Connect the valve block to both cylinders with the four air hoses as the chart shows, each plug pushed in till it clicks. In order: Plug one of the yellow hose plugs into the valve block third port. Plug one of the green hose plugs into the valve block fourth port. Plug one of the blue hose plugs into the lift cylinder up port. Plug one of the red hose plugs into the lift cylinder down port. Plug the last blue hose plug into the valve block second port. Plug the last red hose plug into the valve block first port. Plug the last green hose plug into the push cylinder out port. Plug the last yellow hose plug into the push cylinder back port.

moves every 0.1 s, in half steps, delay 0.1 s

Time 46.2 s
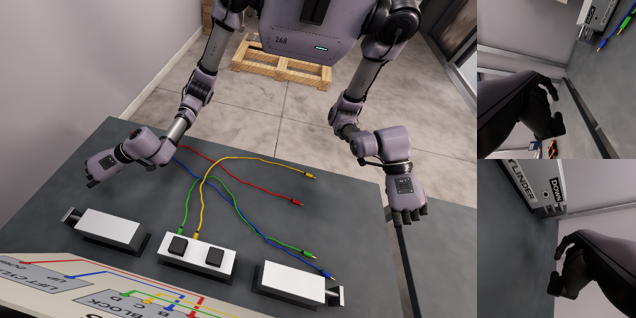C553 R401660347440575528444485419012t515527609i523565610m505543574r489540566l473538559e476628427 L629633308554579470532514594011t516472609i523435609m505457574r489460566l473462560e619634414

hold
R509484510500502500500
R523470523500506500500
R545466543500510500500
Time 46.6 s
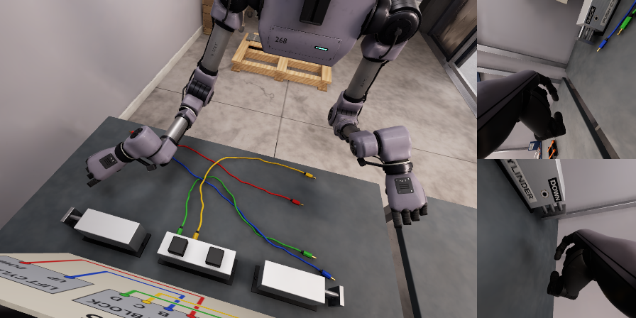C553 R402657348440575529443485419012t515527609i523565610m505543574r489540566l473538559e476628427 L629633308554579470532514594011t516472609i523435609m505457574r489460566l473462560e619634414

R565470563500512500500
R579478573500514500500
R582488579502514501500
R582496577502512501500
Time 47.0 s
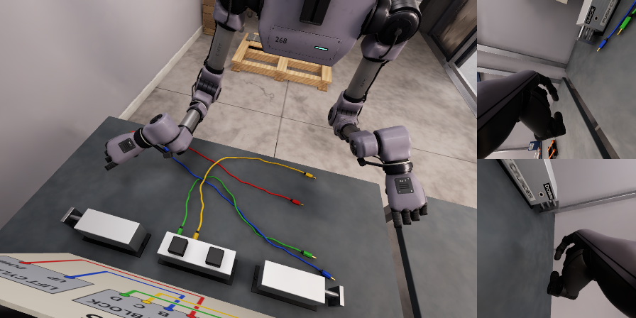C553 R416652361442575533436484425012t515527609i523565610m505543574r489540566l473538559e483631437 L629633308554579470532514594011t516472609i523435609m505457574r489460566l473462560e619634414

R579502575502512499500
R580510577500514500500
R578518576500514500500
R565526563502512499500
